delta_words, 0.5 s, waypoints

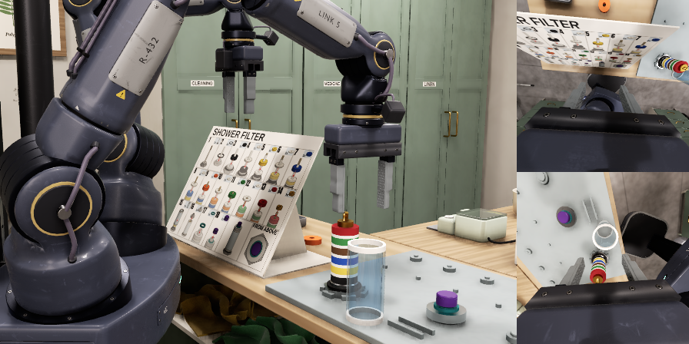R 159 177 875, 0 100 0, -92 0 -38, 70. L -40 42 1190, 0 100 0, 57 0 -82, 62. Base. Camera 365, 0 15 99, 100 0 0

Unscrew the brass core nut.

R left 10 down 15 away 75 cw 55 close 26 L right 0 tipaway 0 B500500500
